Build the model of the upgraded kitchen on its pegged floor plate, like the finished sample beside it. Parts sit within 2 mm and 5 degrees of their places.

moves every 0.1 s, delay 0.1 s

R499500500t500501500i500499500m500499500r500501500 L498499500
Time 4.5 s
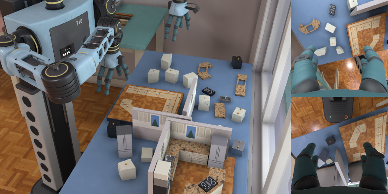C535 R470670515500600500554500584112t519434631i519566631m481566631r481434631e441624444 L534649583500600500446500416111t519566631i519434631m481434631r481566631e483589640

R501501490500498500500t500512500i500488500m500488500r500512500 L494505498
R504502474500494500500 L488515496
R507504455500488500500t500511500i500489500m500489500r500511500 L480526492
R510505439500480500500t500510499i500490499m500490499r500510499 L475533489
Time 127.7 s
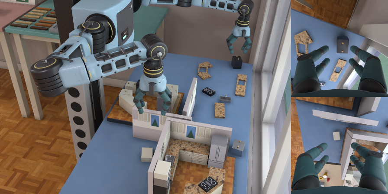C535 R506666471500600500599500488055t519464631i519536631m481536631r481464631e433622450 L617697631498600499600502505050t519533631i519467631m481467631r481533631e546637658

hold
L500503501
hold
hold
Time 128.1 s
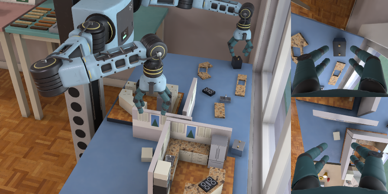C535 R506666471500600500599500488055t519464631i519536631m481536631r481464631e433622450 L620701632499600500600501502050t519533631i519467631m481467631r481533631e547639655

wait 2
L499508500
L499517500
L499524500
L499526501500499500500
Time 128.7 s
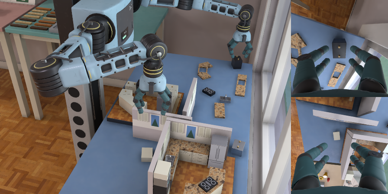C535 R506666471500600500599500488055t519464631i519536631m481536631r481464631e433622450 L620705632500600500600500502050t519533631i519467631m481467631r481533631e547640655

L500524501
L499520501
L499512500
hold
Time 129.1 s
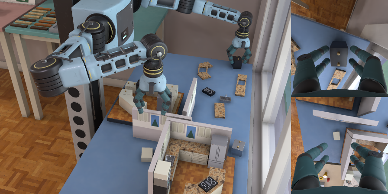C535 R506666471500600500599500488055t519464631i519536631m481536631r481464631e433622450 L620712632499600500600501503050t519533631i519467631m481467631r481533631e548643652

hold
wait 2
Lt500488500i500512500m500512500r500489501
hold
Lt500488500i500512500m500512500r500488500
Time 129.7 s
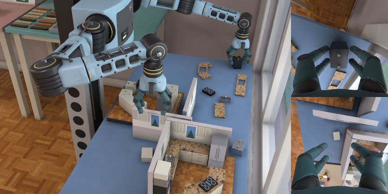C535 R506666471500600500599500488055t519464631i519536631m481536631r481464631e433622450 L620714632499600500600501503047t519531631i519468631m481468631r481532631e548643651

Lt500498499i500505499m500504499r500496499
Lt500490496i500518494m500516494r500484494
Lt500482492i500529487m500528488r500473488
Lt500479492i500531486m500530487r500470487
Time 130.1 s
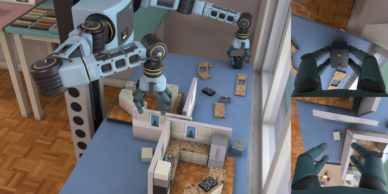C535 R506666471500600500599500488055t519464631i519536631m481536631r481464631e433622450 L620713632499600500600501503035t519526631i519474631m481474631r481526631e548643651

Lt500480493i500530487r500471488
hold
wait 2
L499489501
L499480501
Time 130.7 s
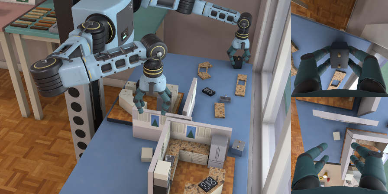C535 R506666471500600500599500488055t519464631i519536631m481536631r481464631e433622450 L620714632499600500600501503033t519525630i519475631m481475631r481525631e548643651

L499480501
hold
hold
hold
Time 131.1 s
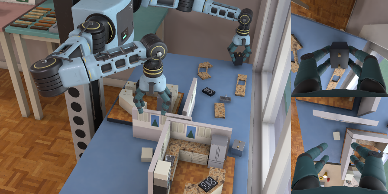C535 R506666471500600500599500488055t519464631i519536631m481536631r481464631e433622450 L620708632500600500600500503033t519525630i519475631m481475631r481525631e547641653

hold
L498499500 B496499500
B485496500
B471491500
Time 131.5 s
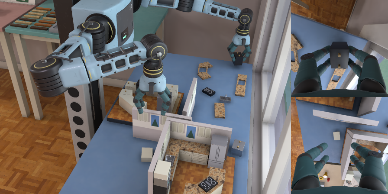C535 R506666471500600500599500488055t519464631i519536631m481536631r481464631e432622450 L620708632499600500600501503033t519525630i519475631m481475631r481525631e547641653

B458487499
B449485499
L496497499500500499500 B446485499
B450486500
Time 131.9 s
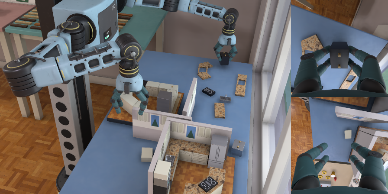C535 R484666471500600500599500488055t519464631i519536631m481536631r481464631e414622450 L599708632500600500600500503033t519525630i519475631m481475631r481525631e529641654

B458488500
B470491499
B486495499
hold
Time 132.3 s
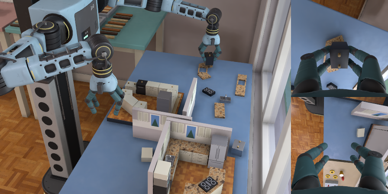C535 R466666470500600500599500488055t519464631i519536631m481536631r481464631e395623450 L581708631500600500600500503033t519525630i519475631m481475631r481525631e510641653

L503502501
hold
hold
hold
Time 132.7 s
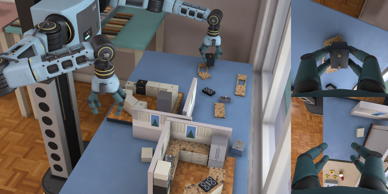C535 R469666470500600500599500488055t519464631i519536631m481536631r481464631e395623450 L583709631500600500600500503033t519525630i519475631m481475631r481525631e510641653

hold
hold
hold
L496486499500501500500
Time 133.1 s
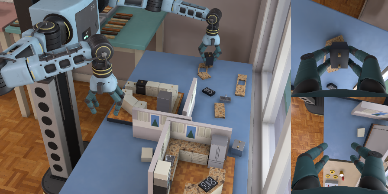C535 R467666470500600500599500488055t519464631i519536631m481536631r481464631e394622450 L582708631500600500600500503033t519525630i519475631m481475631r481525631e510641653

L490472495500502500500
L476464487500507500500
L461466477500513500500
L446474467500521500500
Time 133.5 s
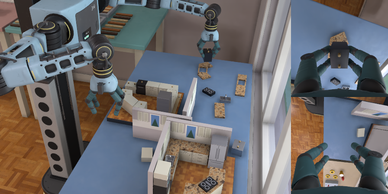C535 R467666470500600500599500488055t519464631i519536631m481536631r481464631e394622450 L578700628500600500600500498033t519525630i519475631m481475631r481525631e508639658

L437481462500528501500
L432486459500534501500
L430487458500539501500
L429488457500543502500
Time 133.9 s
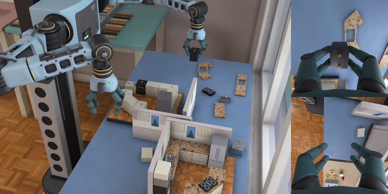C535 R467666470500600500599500488055t519464631i519536631m481536631r481464631e394622450 L558693616501600501594499466033t519525630i519475631m481475631r481525631e503637668

L429488457500545502500
L430488457500547502500
L430488458499548502500
L430488458499549502500
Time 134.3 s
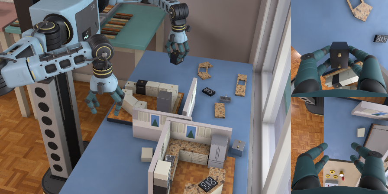C535 R467666470500600500599500488055t519464631i519536631m481536631r481464631e394623450 L537690603501600501570500429033t519525630i519475631m481475631r481525631e501637670

L429488458500548502500
L430488457500545501500
L430489457500542501500e521503461
L431492457500538501500e522503453
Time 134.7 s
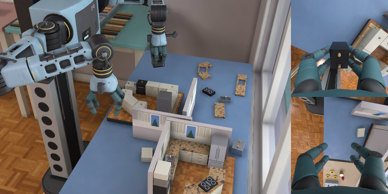C535 R467666470500600500599500488055t519464631i519536631m481536631r481464631e394623450 L511685587501600501516501401033t519525630i519475631m481475631r481525631e505638664

L432497459500534501500
L440508464500526501500t500482494i500530487
L450520471499519501500
L466527481499511501500
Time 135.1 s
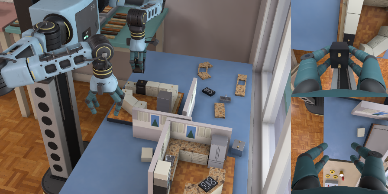C535 R467666470500600500599500488055t519464631i519536631m481536631r481464631e394622450 L490686573501600502480502402033t519525630i519475631m481475631r481525631e512640647

L480528490499506501500
L491520496
hold
hold
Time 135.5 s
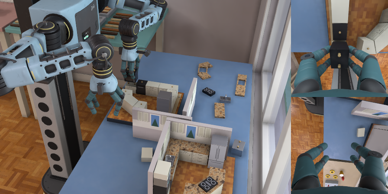C535 R467666470500600500599500488055t519464631i519536631m481536631r481464631e394622450 L483694569500600501472501404033t519525630i519475631m481475631r481525631e512645639

hold
hold
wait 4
L501502501
L503505501
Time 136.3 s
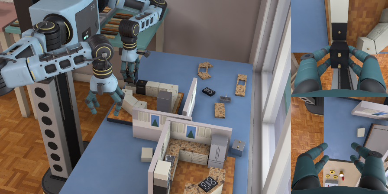C535 R467666470500600500599500488055t519464631i519536631m481536631r481464631e394622450 L483695569500600501472501404033t519525630i519475631m481475631r481525631e512646639

L503507501
L501506501
L500505501
L499505501500501500500
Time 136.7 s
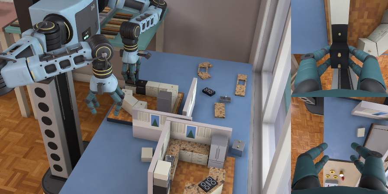C535 R467666470500600500599500488055t519464631i519536631m481536631r481464631e394622450 L484697569500600501472501404033t519525630i519475631m481475631r481525631e512646640

L499507501
L499507501
L500506502
hold
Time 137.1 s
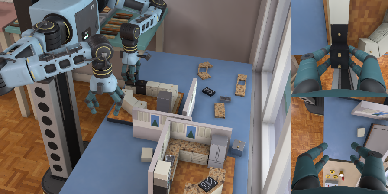C535 R467666470500600500599500488055t519464631i519536631m481536631r481464631e394622450 L484699569500600501471501404033t519525630i519475631m481475630r481525631e511647640

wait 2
L500501501t500486496i500523491m500522492r500478492
Lt500495499i500508498m500508498r500492498
Lt500501500i500499500m500499500r500501500
L500500501t500503500i500497500m500497500r500503500
L500499501t500505500i500495500m500495500r500505500
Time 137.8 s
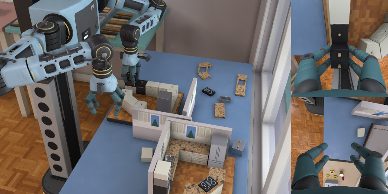C535 R467666470500600500599500488055t519464631i519536631m481536631r481464631e394622450 L484699569500600501471501404037t519526630i519473631m481474631r481527631e511647640

L500496501t500507500i500493500m500493500r500507500
L499489501
L499481501i500497500r500503500
L498474501t500501500
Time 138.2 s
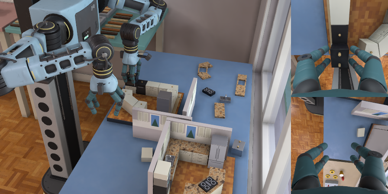C535 R467666470500600500599500488055t519464631i519536631m481536631r481464631e394622450 L484697569500600501471501404049t519533630i519467631m481468631r481533631e511647640

L499471501
L499478501
hold
hold
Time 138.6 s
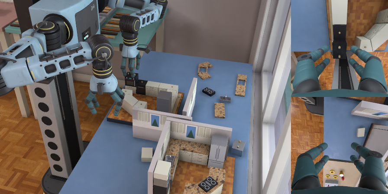C535 R467666470500600500599500488055t519464631i519536631m481536631r481464631e394622450 L484689569500600501471501404050t519534630i519467631m481467631r481533631e513643639

Lt500500501
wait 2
Lt500501500i500498501m500498501r500502501
Lt500509502i500490503m500490503r500510503
Lt500518502i500478503m500479503r500521503
Lt500525500i500472500m500473500r500527500
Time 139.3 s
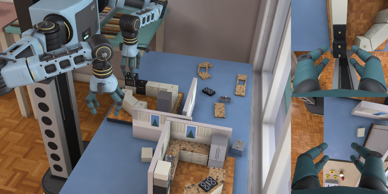C535 R467666470500600500599500488055t519464631i519536631m481536631r481464631e394622450 L484689569500600501471501404055t519536632i519465632m481464632r481536632e513643639

Lt500524498i500475498m500476498r500525498
Lr500516497
hold
Li500497499
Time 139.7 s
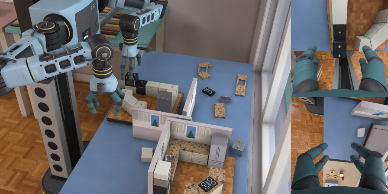C535 R467666470500600500599500488055t519464631i519536631m481536631r481464631e394622450 L484689569500600501471501404111t519564631i519436632m481436632r481564632e513643639

hold
L502492502500499500500t500488500i500512500m500511500r500488500
L506480505500498500500i500512500
L517475511500495500500t500489500i500511500m500511500r500488500e503476516
L532480520500490500500t500490499i500510499m500510499r500490499e499474531
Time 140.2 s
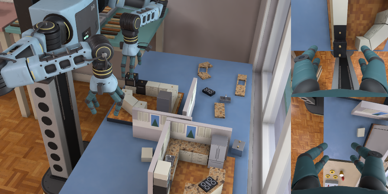C535 R467666470500600500599500488055t519464631i519536631m481536631r481464631e394622450 L485686569500600501472501404098t519557632i519442632m481442632r481558632e513642639

L546492529500482500500t500489498i500510500m500510500r500489499
L558505536500474500500t500489494i500510497m500511497r500489494
L565514540500467500500t500486486i500511491m500511490r500487488
L568519542500462499500t500485483i500513485m500514485r500483482
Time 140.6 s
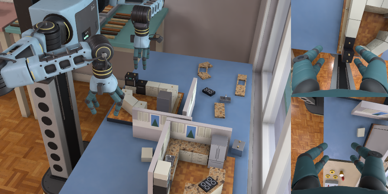C535 R467666470500600500599500488055t519464631i519536631m481536631r481464631e394622450 L498682577499600501490501401074t519544629i519453631m481453631r481545630e511635652

L568521542500458499500t500492493i500512493m500511493r500491495
L568523542500455499500t500496499i500513496m500512496r500490497
L568523542500454499500t500498497i500505494m500504494r500497495
L569523542501453498500i500501494
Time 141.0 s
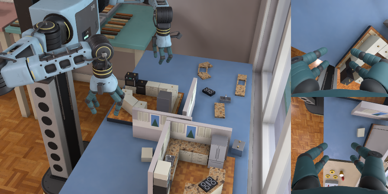C535 R467666470500600500599500488055t519464631i519536631m481536631r481464631e394622450 L522689591498600500536500407047t519531617i519467621m481467621r481531619e505636665

L569522542501454498500i500499495m500500494
L568523542501456498500t500498499i500500499m500500499r500499499
L568523541501459499500t500493497i500509497m500509497r500491496
L568523541501462499500t500501500i500502497m500501498r500500499
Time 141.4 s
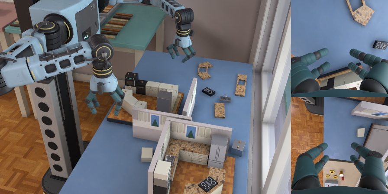C535 R467666470500600500599500488055t519464631i519536631m481536631r481464631e394622450 L542696603499600500574501433043t518529613i519469616m481470615r481529613e503637668

L564526538501468498500t500502500m500500498
L556533534501476498500
L542537526501484498500
L526536516501491498500r500501501
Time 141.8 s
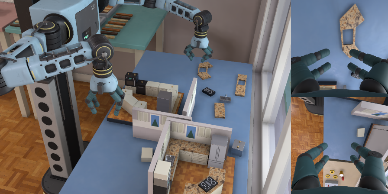C535 R467666470500600500599500488055t519464631i519536631m481536631r481464631e394622450 L565704616498600500595501470039t519528612i519472613m481472613r481527612e506640662

L512528508
L504517503
hold
hold
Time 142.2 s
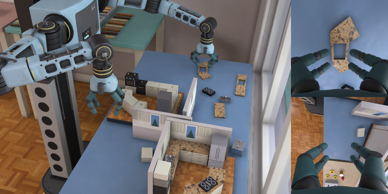C535 R467666470500600500599500488055t519464631i519536631m481536631r481464631e394622450 L574715622499600500598501480040t519528613i519472613m481471613r481529613e508644656

hold
hold
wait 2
L499508500
L499516500
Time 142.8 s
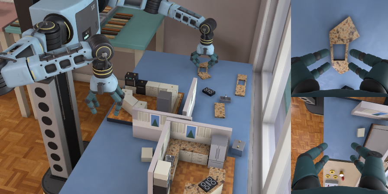C535 R467666470500600500599500488055t519464631i519536631m481536631r481464631e394622450 L574716622500600501598500480040t519528613i519471613m481471613r481529613e508644656

L499519500
L499516499
L499510500
hold
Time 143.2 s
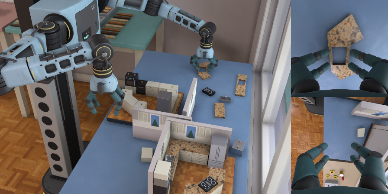C535 R467666470500600500599500488055t519464631i519536631m481536631r481464631e394622450 L574722621500600501598500480040t519528613i519471613m481471613r481529613e508646654

hold
hold
hold
Lt500491497i500509497
Lt500498499i500503499m500503499r500497499
